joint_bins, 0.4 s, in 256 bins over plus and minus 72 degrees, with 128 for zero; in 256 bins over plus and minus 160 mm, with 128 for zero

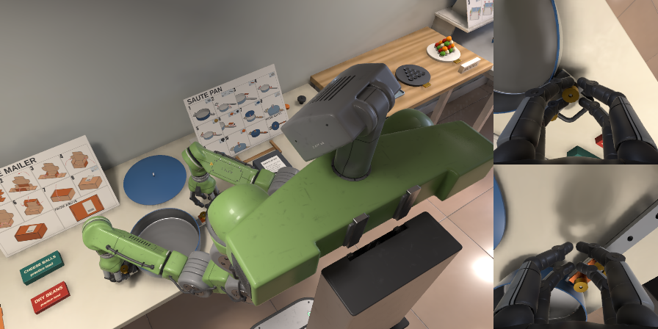R joints -38 35 17 47 138 122 -53, 524 144 885, 0 0 -100, -65 -76 0, 3, tips 18 -11 146, 18 8 146, -18 7 146, -18 -10 147. L joints 42 -4 49 61 130 134 44, 409 493 882, 0 0 -100, -72 69 0, 4, tips 19 9 147, 18 -10 147, -18 -18 147, -18 13 147. Torso joints 758. Base. Camera -262 354 2041, 57 -28 -77, -48 -88 -3

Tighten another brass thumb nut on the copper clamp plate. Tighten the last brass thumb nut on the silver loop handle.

128 131 120 133 127 129 191 1 128 129 128 128 127 128 128 126 128 128 130 128 128 123 139 118 134 121 69 0 128 123 126 128 135 125 128 135 126 128 119 126 130 128 128 128
